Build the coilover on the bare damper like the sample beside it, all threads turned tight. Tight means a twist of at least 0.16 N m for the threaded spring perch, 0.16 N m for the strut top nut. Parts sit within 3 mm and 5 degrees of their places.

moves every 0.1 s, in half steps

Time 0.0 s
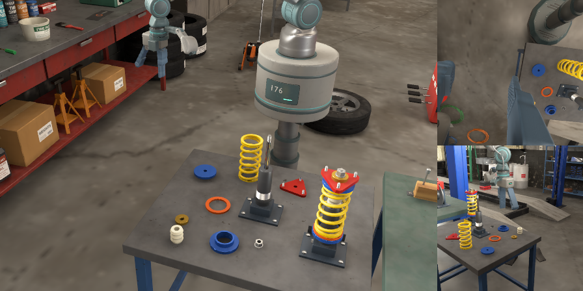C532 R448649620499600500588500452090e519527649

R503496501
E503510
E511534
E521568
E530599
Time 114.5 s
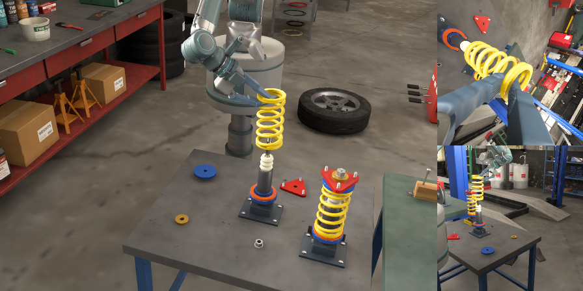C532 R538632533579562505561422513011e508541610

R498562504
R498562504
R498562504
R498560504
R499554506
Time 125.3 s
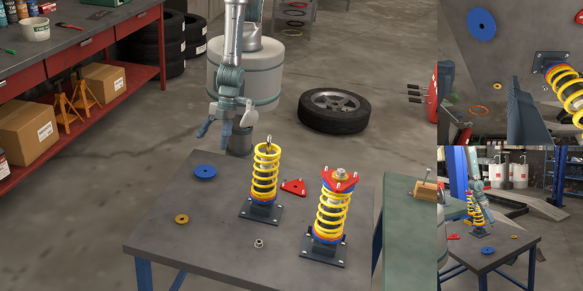C532 R506696564489594469581490442090e516542607

R482584559483514508500
R484582560482512507500
R485580558482514507500
R487570550484512509500
R488558542487510510500
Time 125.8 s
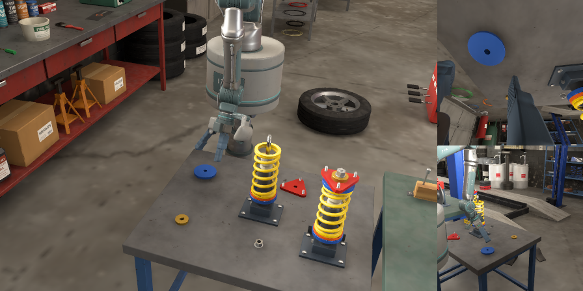C532 R502718579479588457574486434090e514568595

R491540530492508506500
R492524520496506504500
R496510510
R499500504499500501500
R500498503
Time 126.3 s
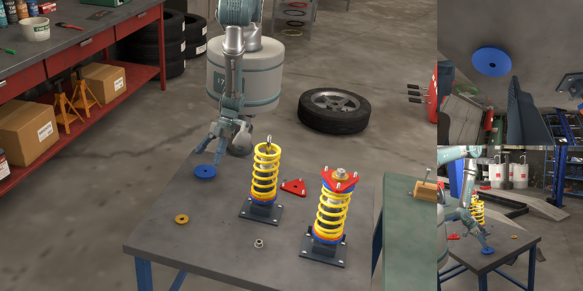C532 R500725584474585454572485432090e514578593

hold
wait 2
R499498501
R499500499
hold
R500498503
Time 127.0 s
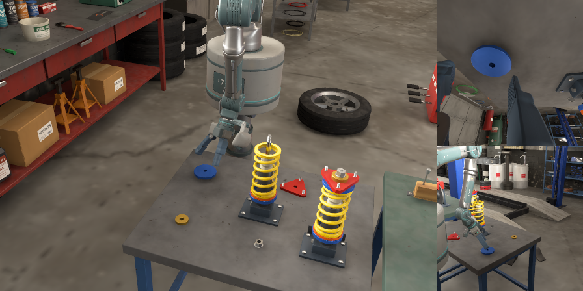C532 R500725583474585454572485432090e514578592

hold
hold
R499504499
R497514495
R497526492
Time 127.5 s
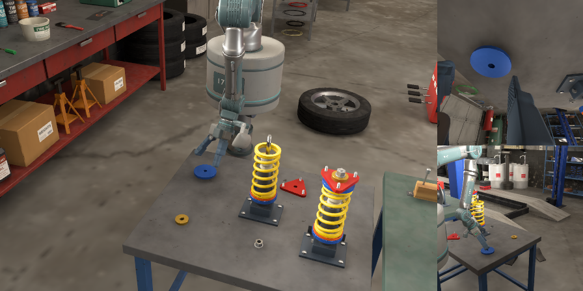C532 R500727583474585454572485432090e514580592

R495534488
R495536490
R495532493
R497524495
R497514497
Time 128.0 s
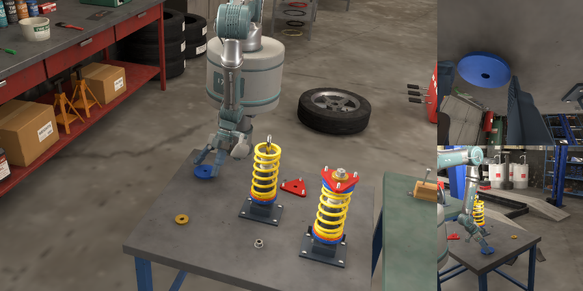C532 R499736580474585454572485432090e513589591

R499506501
R499500504500500500488
R497498503
R497496503
hold
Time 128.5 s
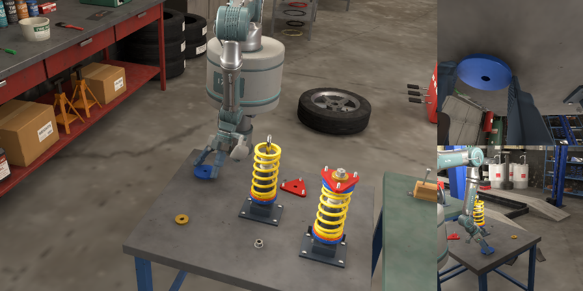C532 R499737580473585454572486432087e513590591

hold
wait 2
R500490503
R500480503
R505462497
R515446492
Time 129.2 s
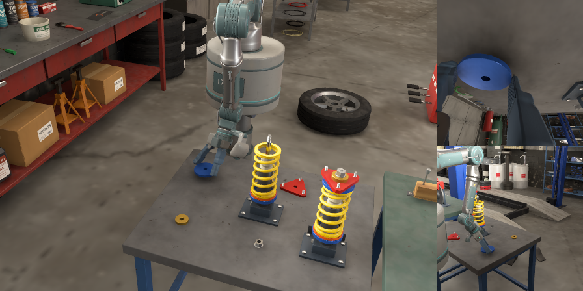C532 R499733580474585454572485432086e513586591

R530430484500500503500
R542420476500500506500
R549414469500500506500
R551414467502498507500
R551416468500498508500
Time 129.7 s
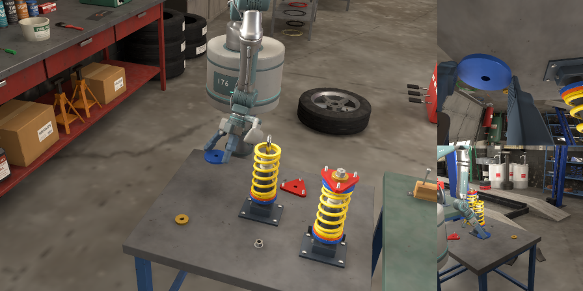C532 R510713572470584455572489432086e530564595

R553416470
R553414467499498504500
R551414466
R552416467501498504500
R552416467501498504500
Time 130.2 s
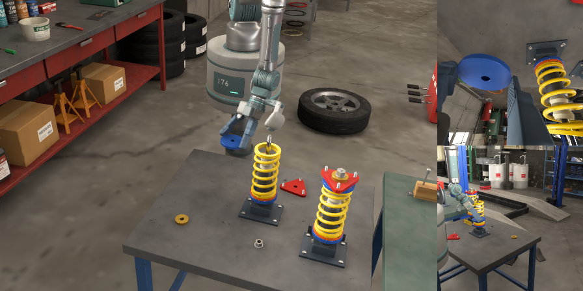C532 R525690563467583454574492433086e544543607

R555414467499496504500
R552414468499496504500
R551414467499496504500
R553416466497496503500
R552416465497496503500
